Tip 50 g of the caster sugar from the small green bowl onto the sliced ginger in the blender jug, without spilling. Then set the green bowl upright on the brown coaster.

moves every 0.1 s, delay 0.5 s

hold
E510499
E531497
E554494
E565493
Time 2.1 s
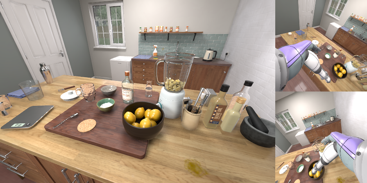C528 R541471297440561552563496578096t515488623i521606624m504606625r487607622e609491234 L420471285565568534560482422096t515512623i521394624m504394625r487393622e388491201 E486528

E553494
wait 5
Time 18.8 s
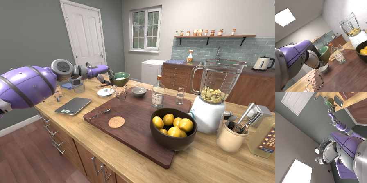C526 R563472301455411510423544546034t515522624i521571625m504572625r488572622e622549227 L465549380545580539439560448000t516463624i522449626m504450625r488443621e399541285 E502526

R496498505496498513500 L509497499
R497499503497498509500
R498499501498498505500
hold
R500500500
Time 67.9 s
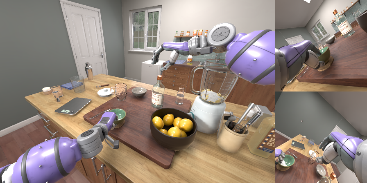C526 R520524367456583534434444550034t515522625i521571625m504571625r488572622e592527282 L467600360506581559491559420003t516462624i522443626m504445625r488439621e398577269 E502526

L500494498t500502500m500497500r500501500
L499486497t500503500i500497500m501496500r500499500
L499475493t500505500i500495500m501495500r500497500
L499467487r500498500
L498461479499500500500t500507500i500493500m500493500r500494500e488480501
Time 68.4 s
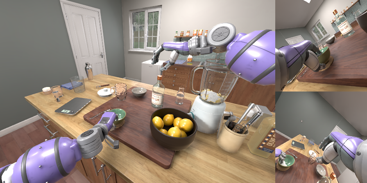C526 R520524367456583534434444550034t515522625i521571625m504571625r488572622e592527282 L467600360506581559491559420020t515471624i522435625m503436625r488431622e398577269 E502526

L497460473498500500500t500504500i500497500m500497500r500497500
L497463473498500500500t500507500i500493500m500493500r500493500
L497468475498500500500t500503500i500497500m500497500r500497500
L498477482498500501500t500506500i500495500m500495500r500495500
L499484488
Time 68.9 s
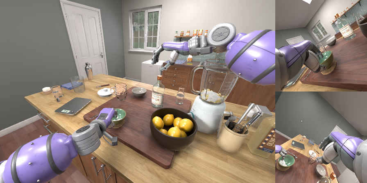C526 R520524367456583534434444550034t515522625i521571625m504571625r488572622e592527282 L466591357506581559491559420030t515476624i521430625m504430625r488430622e396573269 E502526

L500492494499500500500r500497500
hold
hold
hold
hold
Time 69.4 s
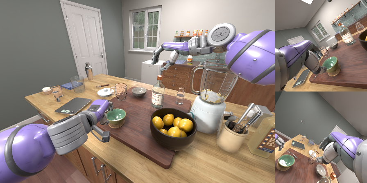C526 R520524367455583534434444550034t515522625i521571625m504571625r488572622e592527282 L465574344506582556491557418044t515483624i521423625m504423625r488423622e390565269 E502526

hold
hold
hold
hold
hold
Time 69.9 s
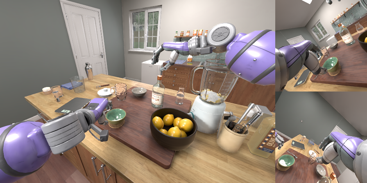C526 R520524367456583534434444550034t515522625i521571625m504571625r488572622e592527282 L465572342506583556491556418049t515486624i521421625m504421625r487420622e390564269 E502526

hold
hold
hold
hold
hold
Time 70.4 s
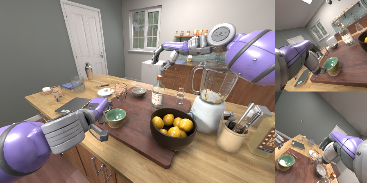C526 R520524367456583534434444550034t515522625i521571625m504571625r488572622e592527282 L465572342506583556491556418049t515486624i521421625m504421625r487420622e390564269 E502526

done
